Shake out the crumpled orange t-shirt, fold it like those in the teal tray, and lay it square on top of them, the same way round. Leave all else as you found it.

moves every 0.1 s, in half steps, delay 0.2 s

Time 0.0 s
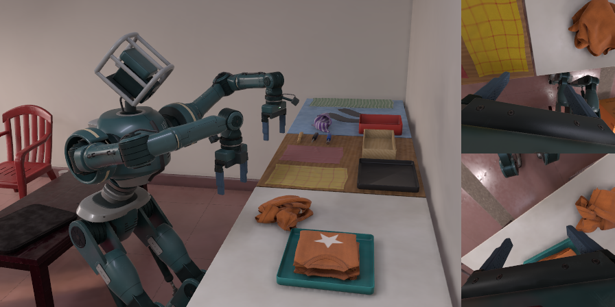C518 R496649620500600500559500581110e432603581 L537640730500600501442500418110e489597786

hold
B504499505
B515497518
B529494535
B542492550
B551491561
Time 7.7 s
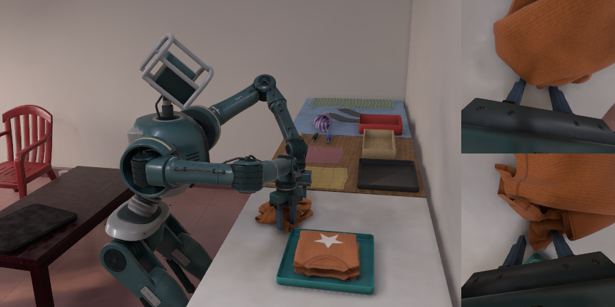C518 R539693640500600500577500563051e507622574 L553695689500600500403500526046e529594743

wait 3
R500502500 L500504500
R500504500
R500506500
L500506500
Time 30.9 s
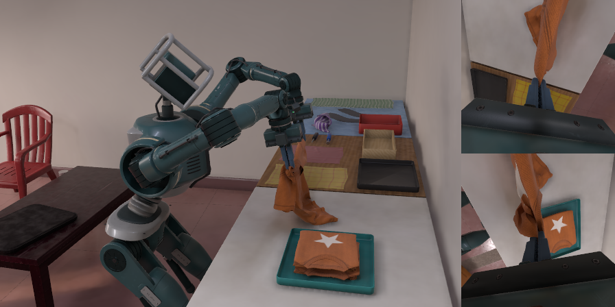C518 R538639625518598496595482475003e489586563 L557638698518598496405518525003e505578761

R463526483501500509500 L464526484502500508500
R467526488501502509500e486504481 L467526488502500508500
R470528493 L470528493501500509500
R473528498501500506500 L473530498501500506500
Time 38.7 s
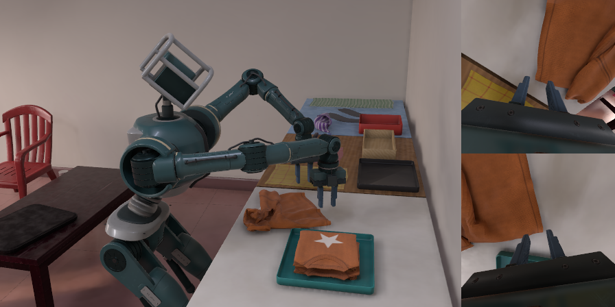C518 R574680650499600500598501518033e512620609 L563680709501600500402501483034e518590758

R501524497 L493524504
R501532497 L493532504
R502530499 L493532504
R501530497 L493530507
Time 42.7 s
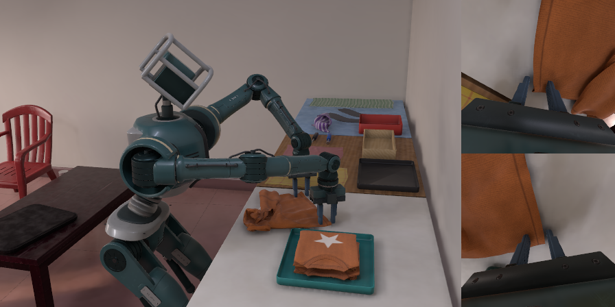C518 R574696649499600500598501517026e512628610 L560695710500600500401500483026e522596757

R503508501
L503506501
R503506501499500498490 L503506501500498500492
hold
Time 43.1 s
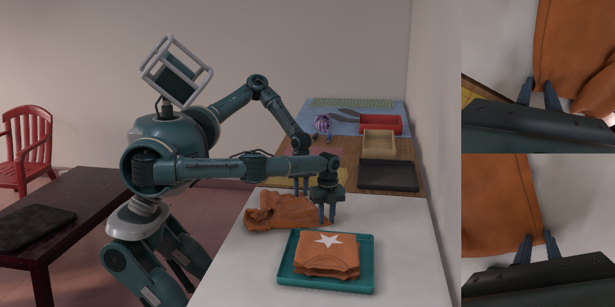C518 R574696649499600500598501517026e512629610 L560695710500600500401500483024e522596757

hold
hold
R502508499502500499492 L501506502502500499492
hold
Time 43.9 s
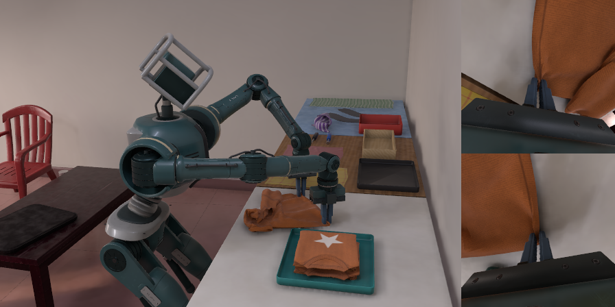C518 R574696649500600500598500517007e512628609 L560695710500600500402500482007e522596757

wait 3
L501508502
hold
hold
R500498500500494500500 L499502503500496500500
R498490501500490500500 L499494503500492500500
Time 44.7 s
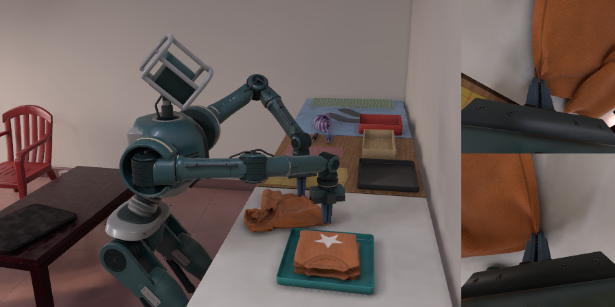C518 R574696649500600500598500517003e512628609 L560695710500600500402500482003e522596757

R498482501 L498486501
R496476500500498500500 L496478500500496500500
R496472500 L494474501
R495470503 L495472503
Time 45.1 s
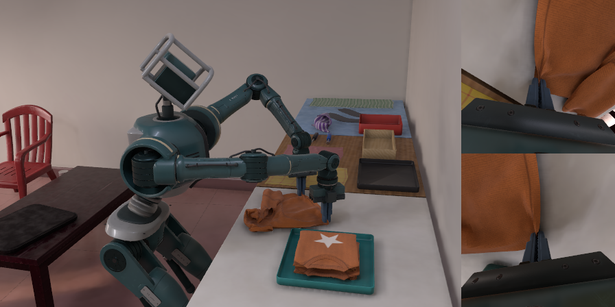C518 R574693649500600500598500522003e512626608 L560693711500600500402500479003e520594758

R492468502 L495468503500502500500
R488464500499502498500 L494462501
R483458499500506496500 L494456501501504497500
R477452500500506496500 L492452502500508496500
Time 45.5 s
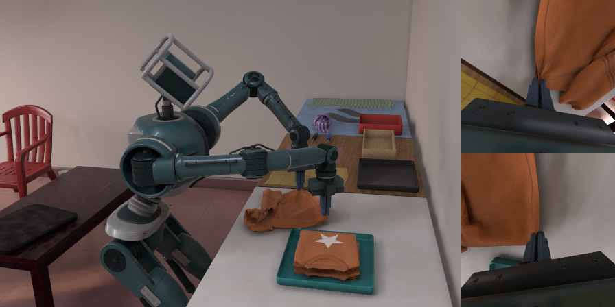C518 R572686649500600500598500522003e512621605 L559686711500600500402500479003e517592760

R471446499500508496500 L490446504499510494500
R468442498499510494500 L490442504499510491500
R467438497498512492500 L492438502499510491500
R466436498499512491500 L492436502499512491500
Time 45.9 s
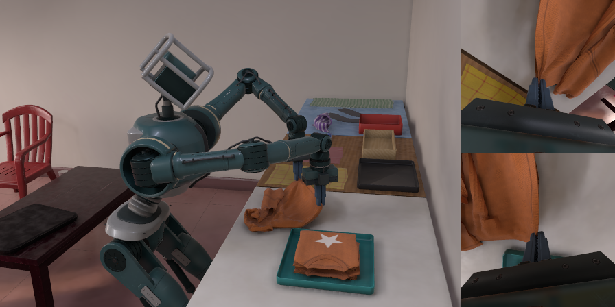C518 R566674649505600499599495515003e511613596 L557674712505600499401505485003e510589765

R464434499499512491500 L492434502499514491500
R464432499498514489500 L493432500500514488500
R464430499498514489500 L494430499500514488500
R466430498498514489500 L494430499500512488500
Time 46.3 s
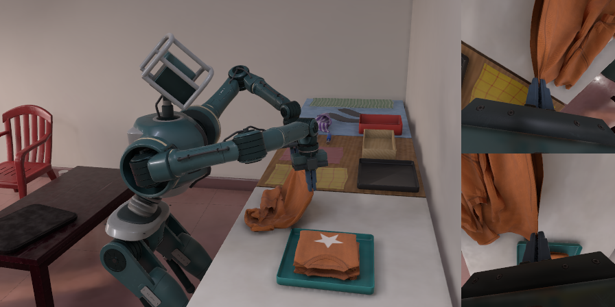C518 R559659649512599497599488506003e508602590 L555659712512599497401512495003e503587770

R468432498498512489500 L496430498500512488500
R473432498500510488500 L498432497500512488500
R479434496500510488500 L502434496498510489500
R483436496498510489500 L504438495498508489500
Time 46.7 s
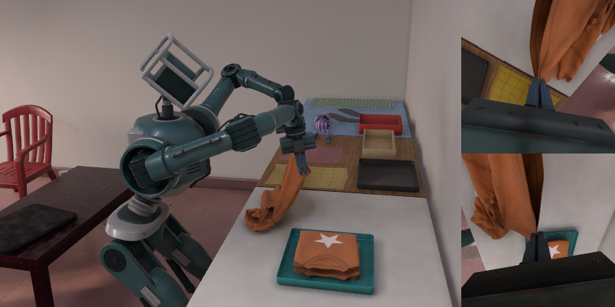C518 R552644648521598495598479497003e503592586 L554644711521598495402521504003e497585772

R487438498499508491500 L504438495498508489500
R491440496499506491500 L504438495500506488500
R492440495498506489500 L506440494500506488500
R492440495500506488500e476462503 L507440493501506490500
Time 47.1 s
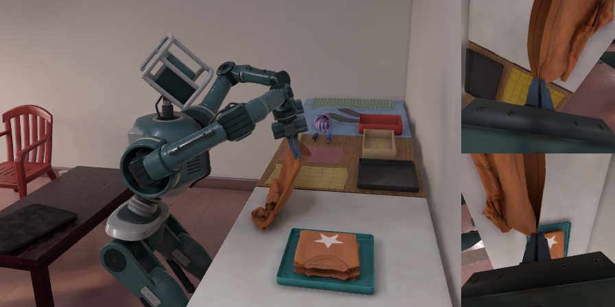C518 R549632648527596493596473492003e499585585 L555632711527596493404527509003e493583773

R492440495500506488500 L506440494500506488500
R492440495498506489500 L506440494500506488500
R493440497498506489500 L506440494498506489500
R493440497500506488500 L507440493498506489500
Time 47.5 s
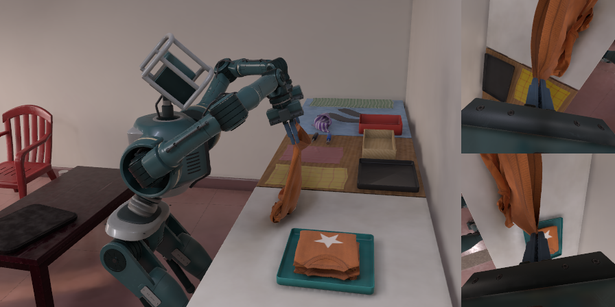C518 R548618646535593491592464487003e494578586 L557618709535593491408536513003e491580771

R495440496500504488500 L507440493499506487500
R495440496499504487500 L507440493499504487500
R498440497497504488500 L506440494499504487500
R498440497499504487500 L507440493500504488500
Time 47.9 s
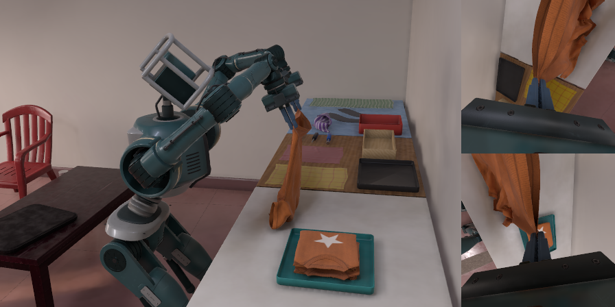C518 R547605646542590489589456484003e489572587 L558605708543590489412544516003e489576769

R498440497500504488500 L509440492500504488500
R500438493499504487500 L509440492499504487500
R501440494499504487500 L509440492499504487500
R502442496499504487500 L510442494499504487500
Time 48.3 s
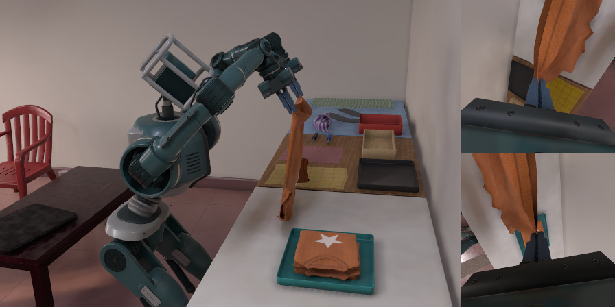C518 R546593645549586487584449482003e485567589 L560593706549586488416551518003e488572766

R504440495499504487500 L511440491499502487500
R506440494499502487500 L511440491498502485500
R506440494499502487500 L511440491498502485500
R507444493497502488500 L512444493497502488500
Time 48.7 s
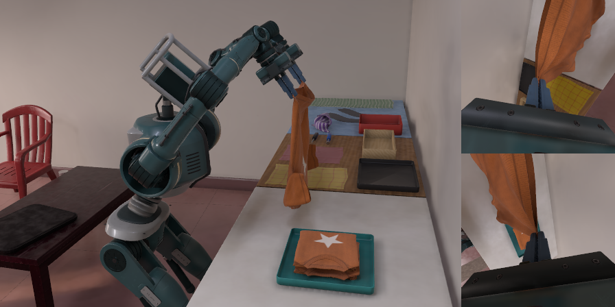C518 R547579643558580485578440481003e481564592 L562579705558580485422560519003e487569763

R504466495498500492500 L507466496
L503488498
L502500499501500497500
hold
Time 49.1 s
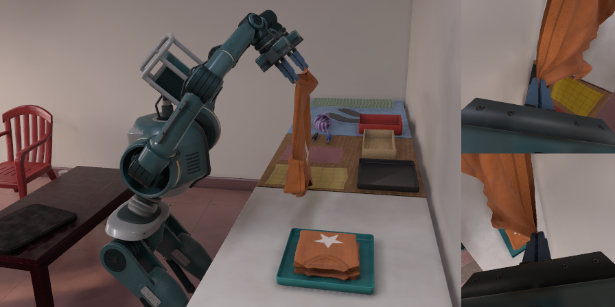C518 R548571643562577484574436481003e479562594 L564571704562577484426564519003e487566760

hold
hold
R493486507 L493486511498500501500
R482476516 L484476524
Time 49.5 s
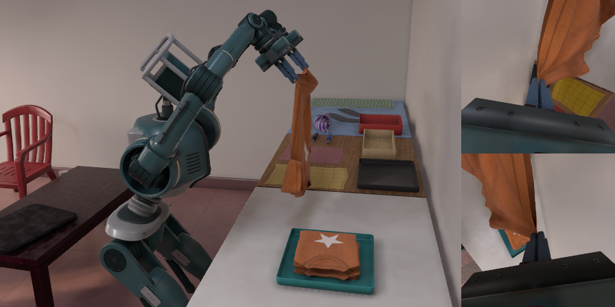C518 R548571643562577484574436481003e479562594 L564571704563576484426565520003e486567760

R468480524499502498500 L472480531
R471490522 L472490527
R513480506 L514480508
R563466487 L563464487
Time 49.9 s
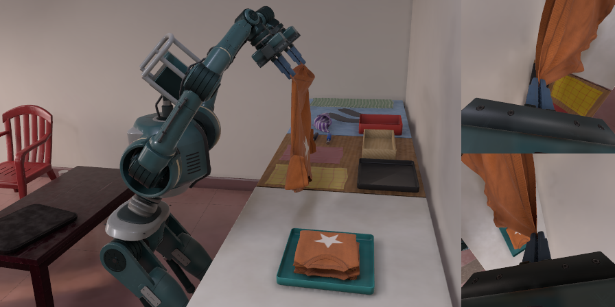C518 R544567646562576483574435480003e477560597 L560568708562576483426564519003e484568763

R587460477503500501500 L586460475
R558474483 L557474481e543486455
R516490495 L516492495
R476518507 L475518509
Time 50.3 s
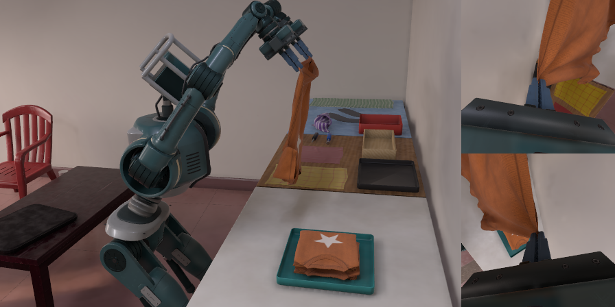C518 R556561643561577484575437480003e481562608 L572561706561577484425563519003e492563752

R449544513499500498500 L448544515e476532560
R434558515 L434558519
R431560517e482492448 L433562520
R432562519e483492461 L433560520
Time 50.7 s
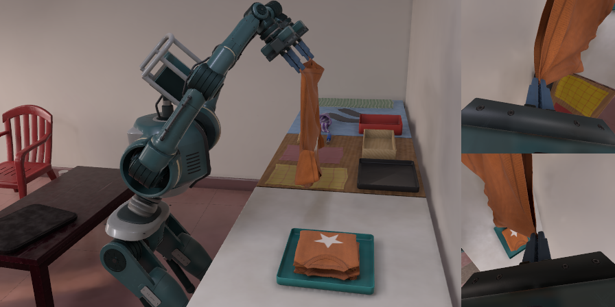C518 R547568646563576483573435480003e479561597 L564568708563576484426565519003e488569763

R447548514 L447546514
R475522506 L475522506
R511492498 L511492495
R543462490 L542462488
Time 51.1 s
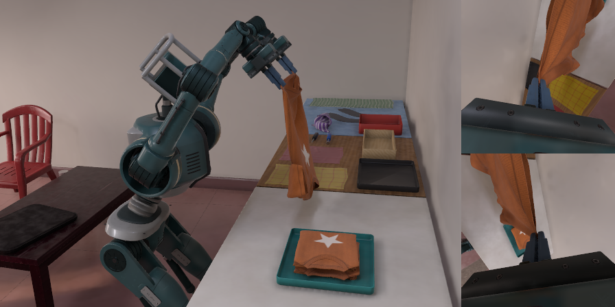C518 R537578649563576484574435480003e476560591 L553578711563576483426565519003e483577772

R562446483 L562444483
R568440481 L567440480
R568438484 L567440480
R560444487 L561446484
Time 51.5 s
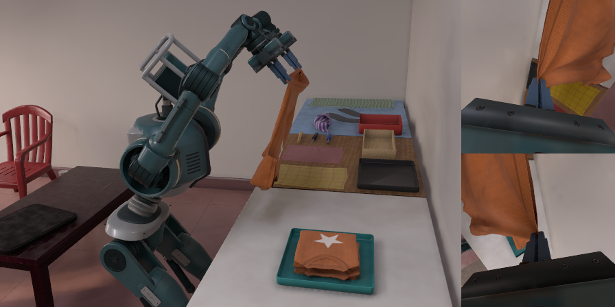C518 R546569646562577484574436480003e479561599 L562569709561577484425564519003e488568761

R536466490 L536468490
R505494497 L506494499
R470524509 L470524509
R444548516 L445548517
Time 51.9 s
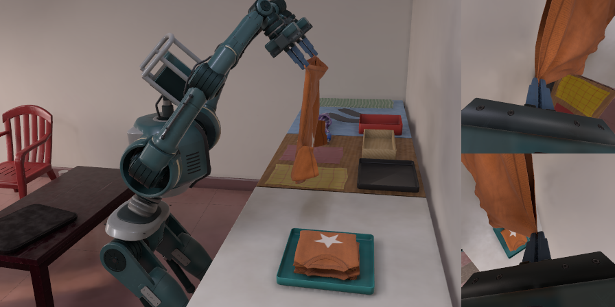C518 R556560643562577483574436480003e480562607 L572561706562577484425564519003e493564753

R433558518 L433558520
R432560516 L430560520
R432560516 L434560519
R453542512 L455542514
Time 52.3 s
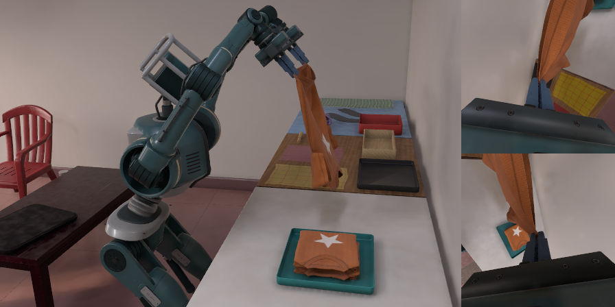C518 R545570647563576484573435480003e478561594 L561571709563576483426565519003e485572767

R482518504
R516486495 L517486494
R548458487 L547458485
R565444483 L563442480
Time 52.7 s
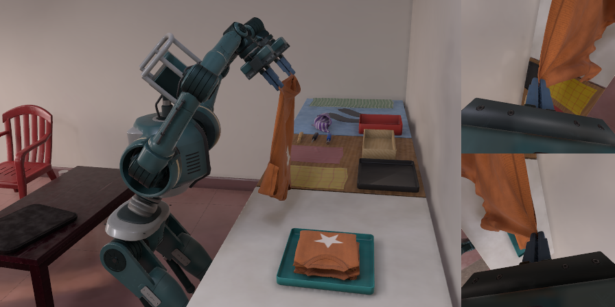C518 R537577648562576484574435480003e477561592 L554577711562576483426564519003e484575770

R568440484 L567440480
R568438484 L568440481
R557448486 L556450484
R530472491 L531472490
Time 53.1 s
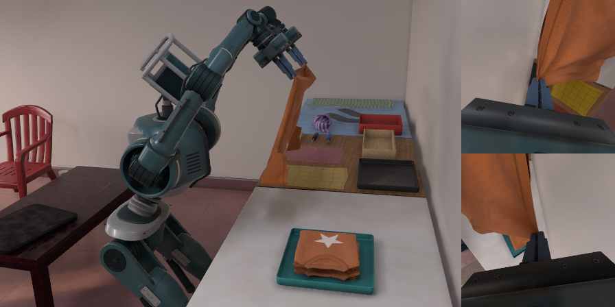C518 R552564645561577484575436480003e480562603 L568564707561577484425564519003e490565757

R498500501 L498500501
R464528510 L462528511
R441548515 L439548519
R431558517 L431558521
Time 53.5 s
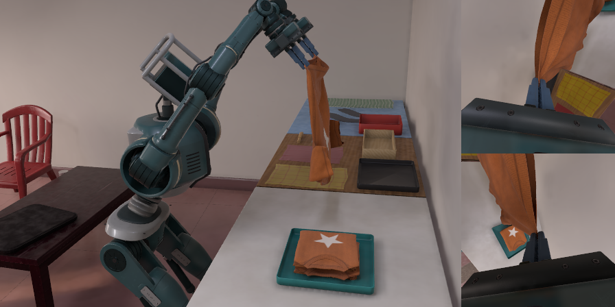C518 R555562644562576483574435480003e480562604 L571562706562577484426564519003e490565756

R441546515 L442546517
R468516508 L470514509
R494492501 L494490501
R512490497 L511490495
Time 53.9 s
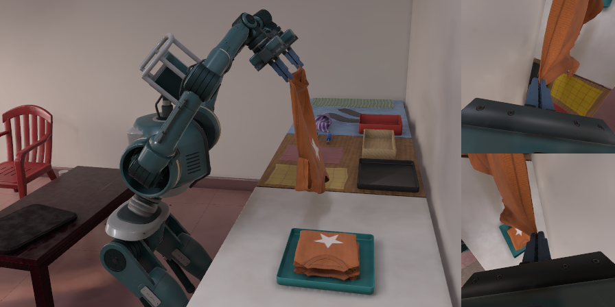C518 R541571647563576484574435480003e478561594 L558571710563576483426565519003e485572767

R518496496 L517498494
L512500497
hold
hold
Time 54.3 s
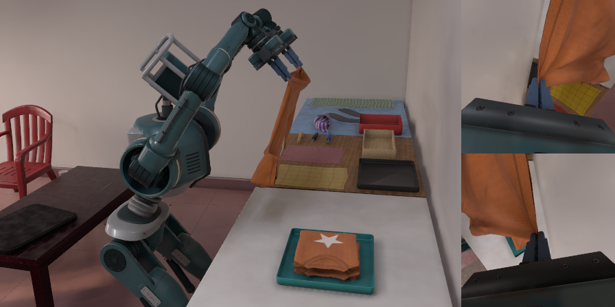C518 R544570647562577484574436480003e478561596 L560570709562577484426564519003e486570765

hold
hold
hold
hold
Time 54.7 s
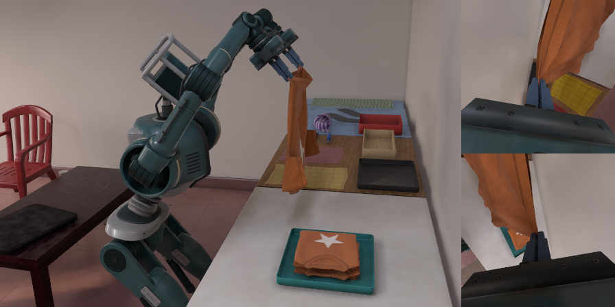C518 R544570647562576484574436480003e478561596 L560570709562577484426564519003e486570765

hold
hold
hold
hold
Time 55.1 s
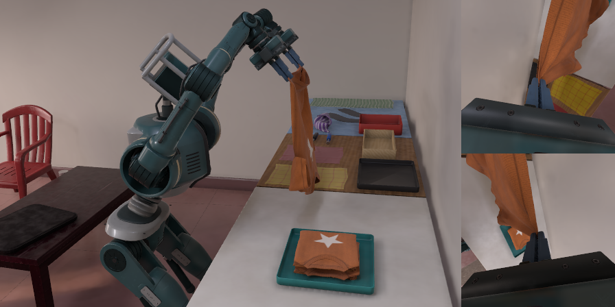C518 R544570647562576484574436480003e478561596 L560570709562577484426564519003e486570765

hold
hold
hold
hold
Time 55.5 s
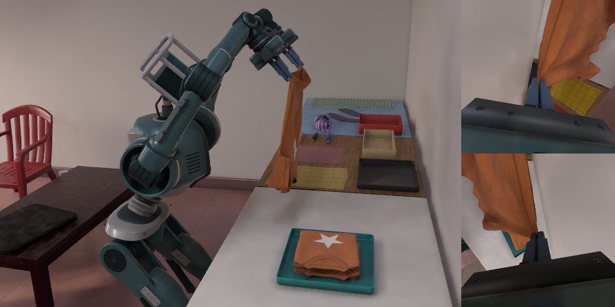C518 R544570647562576484574436480003e478561596 L560570709562577484426564519003e486570765

hold
hold
hold
hold
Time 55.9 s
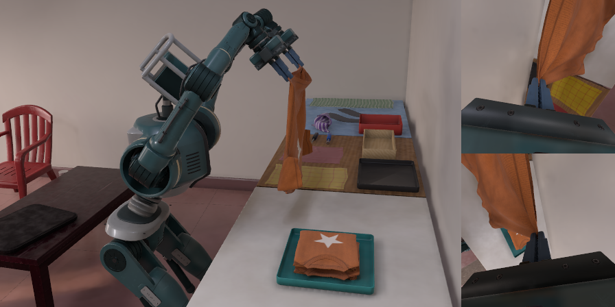C518 R544570647562576484574436480003e478561596 L560570709562577484426564519003e486570765

hold
hold
hold
hold
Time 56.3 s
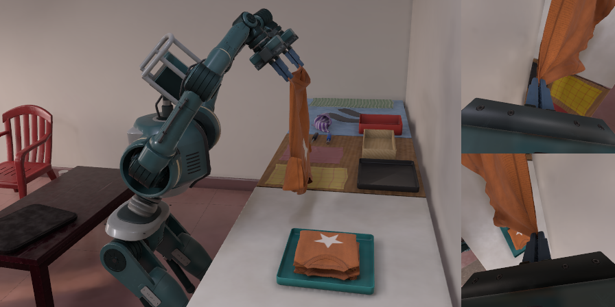C518 R544570647562576484574436480003e478561596 L560570709562577484426564519003e486570765

hold
hold
hold
hold
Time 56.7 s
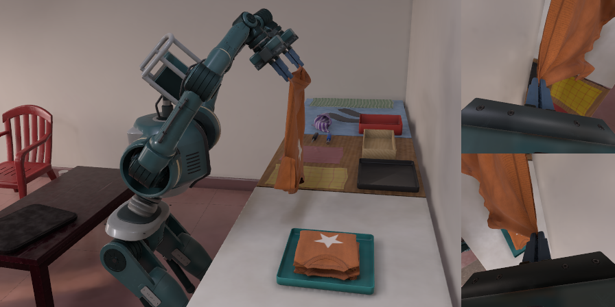C518 R544570647562576484574436480003e478561596 L560570709562577484426564519003e486570765

hold
hold
hold
hold
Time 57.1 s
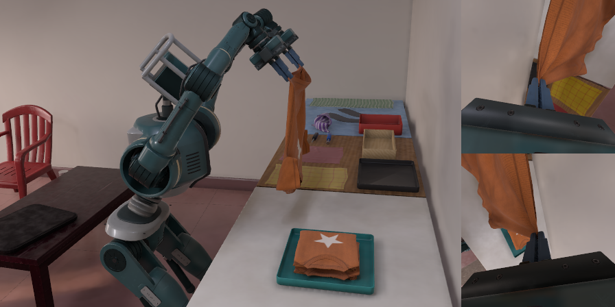C518 R544570647562576484574436480003e478561596 L560570709562577484426564519003e486570765

hold
hold
hold
hold
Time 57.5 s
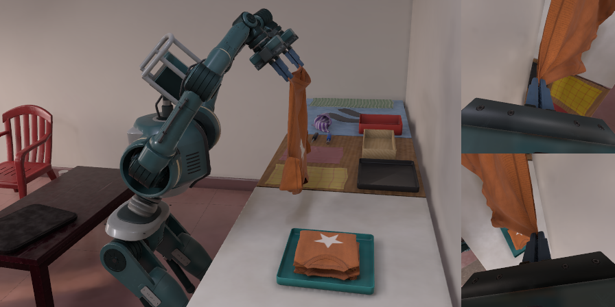C518 R544570647562576484574436480003e478561596 L560570709562577484426564519003e486570765

hold
hold
hold
hold
